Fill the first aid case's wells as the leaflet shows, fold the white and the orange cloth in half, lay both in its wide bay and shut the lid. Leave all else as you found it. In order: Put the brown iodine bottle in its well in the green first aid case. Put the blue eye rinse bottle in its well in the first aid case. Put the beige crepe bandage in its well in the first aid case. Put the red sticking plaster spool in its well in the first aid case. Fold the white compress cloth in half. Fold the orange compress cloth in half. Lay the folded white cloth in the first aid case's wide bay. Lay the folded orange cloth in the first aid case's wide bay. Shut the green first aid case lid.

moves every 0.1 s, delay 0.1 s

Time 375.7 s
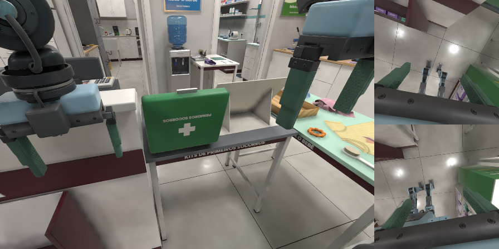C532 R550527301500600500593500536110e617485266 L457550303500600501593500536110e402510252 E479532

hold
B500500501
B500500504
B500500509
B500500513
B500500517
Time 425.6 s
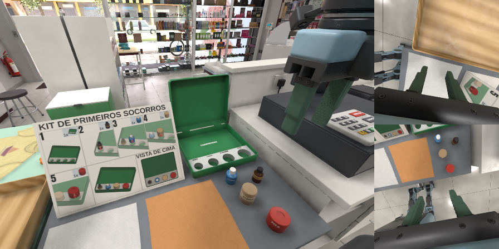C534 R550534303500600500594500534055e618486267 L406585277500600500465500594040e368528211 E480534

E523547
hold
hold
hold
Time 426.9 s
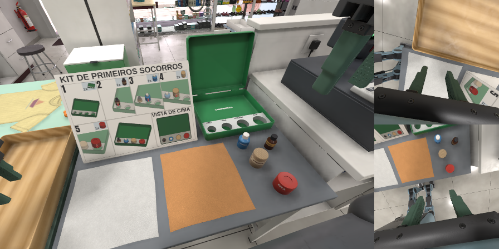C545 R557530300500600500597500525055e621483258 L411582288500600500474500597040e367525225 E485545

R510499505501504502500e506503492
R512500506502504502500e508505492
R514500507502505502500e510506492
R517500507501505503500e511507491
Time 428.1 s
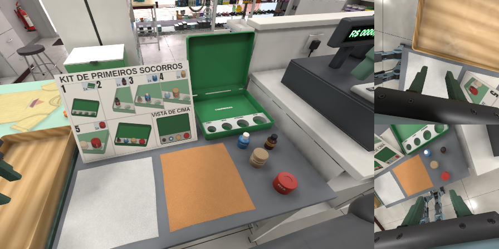C545 R580532310484598508599516501055e635496247 L411582288500600500474500597040e366525225 E485545

R524514508500506506500e514522493
R523517508500506506500e513523495
R521520509500505506500
R518522509500504506500
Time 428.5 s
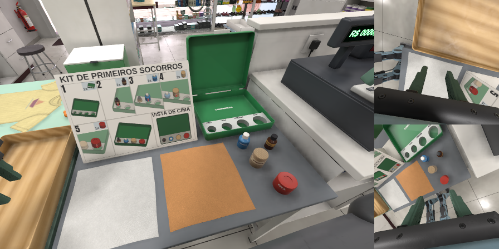C545 R590539313475596511596526491055e642506243 L411582288500600500474500597040e366525225 E485545

R516524509499504506500e510526501
R513525510498503506500e509527504
R510527510498502505500e508528506
R506529510498501505500e506527508
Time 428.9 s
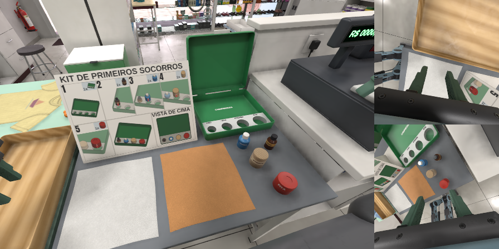C545 R597549318465593511592536486055e646517244 L411582288500600500474500597040e366525225 E485545

R502530511498500504500e504525511
R498530511498499503500e503525512
R495529511498498503500e501523515
R492529512498498502500e500520515
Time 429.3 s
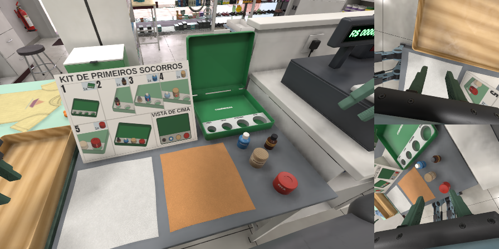C545 R598562322459591508590541485055e649529248 L411581288500600500474500597040e366525225 E485545

R490528512498497501500e499520517
R488527511499496501500e498518518
R486526511499495500500e496514519
R485525511499494498500
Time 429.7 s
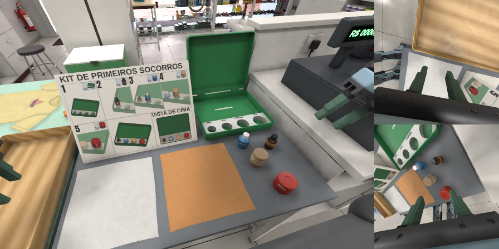C545 R594574328456590504589544488055e648538255 L411582288500600500474500597040e366525225 E485545

R485523510499494497500
R485521510499494497500
R486519509499494496500
R487517509500494495500e492504520
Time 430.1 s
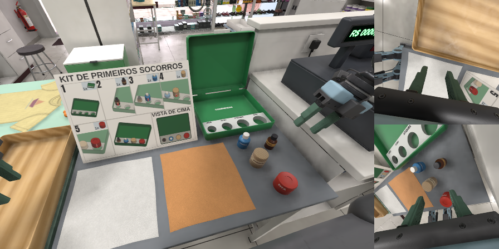C545 R587584332459591498591540496055e645542265 L411581288500600500474500597040e367525225 E485545

R488515509501494494500e492498519
R490513509501494494500e492493518
R492512508501495494500e492490517
R494509508502495493500e492488516
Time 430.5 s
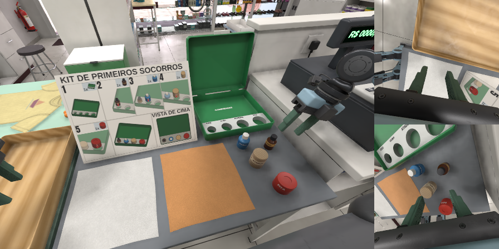C545 R582592337468595495594532505055e641543274 L411582288500600500474500597040e366525226 E485545

R496509508502495493500e492491514
R498508508501495493500e492492514
R499506508501496493500e492491513
R501504507502496493500e493491510
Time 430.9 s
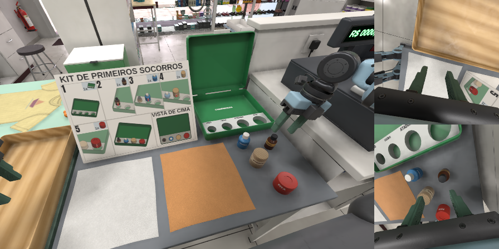C545 R580595340478597495597522513055e637538280 L411581288500600500474500597040e366525225 E485545

R502503506502496493500e493490508 Le500498499
R503503506502497493500e493489507
R504501506502498494500e494493507
R504499506502498495500e495493505
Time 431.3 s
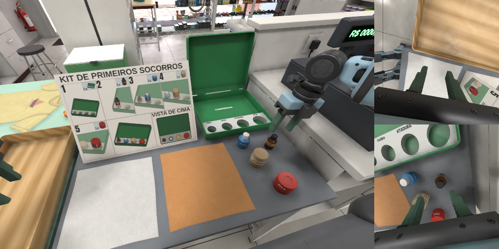C545 R581597343489599497598511519055e634534284 L411582288500600500474500597040e367524225 E485545

R504501505501498495500e495493505
R504500504501498496500e496492503
R503500503501499496500
R503499503501499497500
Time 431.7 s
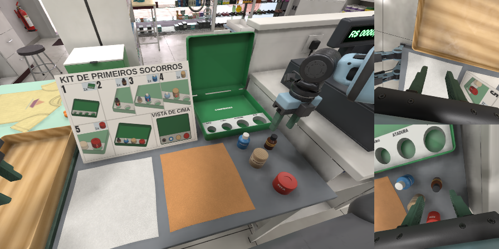C545 R582597345497600499598504522055e632531286 L411582288500600500474500597040e367524225 E485545

R502499502501499498500
R501500501
hold
hold
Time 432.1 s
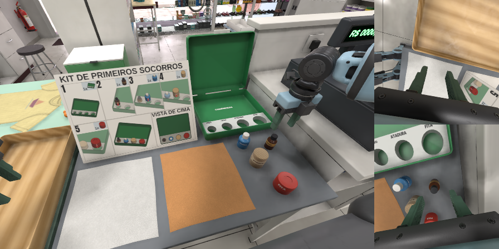C545 R583596346500600500597500523055e632530287 L411581288500600500474500597040e367524225 E485545

R497509498
R494518497500499500500
R495524498
R498527499
